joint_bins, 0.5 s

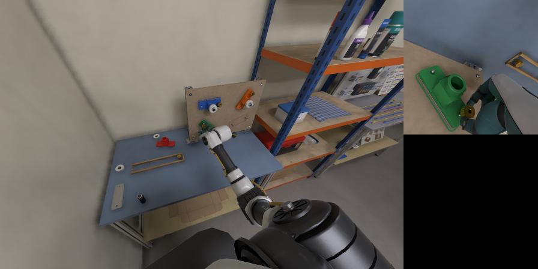R joints 18 20 93 22 -54 -156, 625 -386 1012, 98 -21 0, 8 35 -94, 9, tips 15 30 124, 15 63 125, 7 45 63, -10 43 56, -22 42 51. Torso joints 434. Base. Head -30 42. Camera 65 -46 1544, 64 -37 -67, -50 -87 0

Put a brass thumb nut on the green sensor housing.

132 128 122 129 129 125 0 128 128 128 128 128 128 128 128 128 128 128 128 128 128 128 128 128 128 128 128 128
